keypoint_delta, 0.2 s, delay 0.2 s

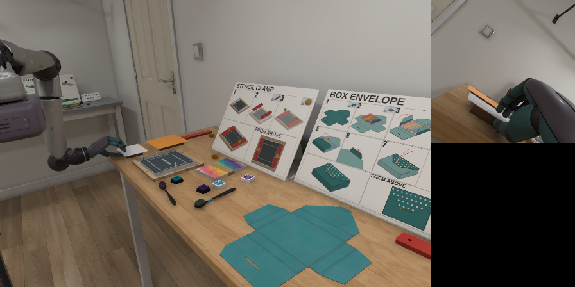R -433 394 1166, 68 57 45, 48 -82 32, 10, tips 15 33 124, 21 59 125, 4 59 125, -12 58 122, -28 61 109. Base. Camera 419, -2 32 95, 100 8 0

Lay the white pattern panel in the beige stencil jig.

R499500501505491503495508496t500508500i500493500m500492500r500490500l500490500 B500500500
